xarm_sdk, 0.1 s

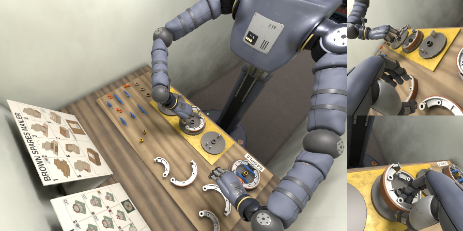R 442 -63 92, -8 -6 -99, -68 73 1, 18, tips 15 29 124, 23 62 126, 7 62 125, -10 43 56, -22 42 51. L 566 273 143, 2 -24 -97, 44 87 -21, 40, tips 15 -19 124, 21 -74 126, 4 -74 125, -12 -75 122, -27 -77 109. Base. Camera 806 239 800, -39 -40 -83, -75 66 3
right.set_servo_cartesian([442.2, -63.1, 92.1, 179.3, -5.7, -136.9])
right.set_gripper_position(157)
right.move_thumb(15.1, 29.1, 124.5)
right.move_index(22.9, 62.0, 125.7)
right.move_middle(7.2, 61.7, 125.1)
right.move_ring(-10.0, 43.0, 55.8)
right.move_little(-21.8, 41.6, 51.0)
left.set_servo_cartesian([565.8, 272.7, 143.2, -167.9, 6.9, 154.6])
left.set_gripper_position(354)
left.move_thumb(15.0, -19.3, 124.5)
left.move_index(21.0, -74.3, 125.5)
left.move_middle(4.1, -74.3, 125.3)
left.move_ring(-12.4, -75.3, 121.7)
left.move_little(-27.4, -77.2, 109.4)
base.move(0.0, 0.0, 0.0)

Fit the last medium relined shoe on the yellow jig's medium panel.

right.set_servo_cartesian([441.4, -63.6, 87.2, 178.9, -5.9, -136.7])
right.set_gripper_position(27)
right.move_thumb(18.2, 52.2, 117.0)
right.move_index(22.1, 49.6, 120.9)
right.move_middle(6.1, 51.0, 120.3)
right.move_ring(-10.1, 43.3, 55.7)
right.move_little(-21.4, 41.6, 51.0)
left.set_servo_cartesian([565.4, 272.6, 143.6, -167.9, 6.9, 154.6])
left.set_gripper_position(357)
left.move_thumb(15.2, -19.0, 124.5)
left.move_index(21.0, -74.1, 125.7)
left.move_middle(4.1, -74.5, 125.3)
left.move_ring(-12.5, -74.5, 121.7)
left.move_little(-27.2, -77.3, 109.5)
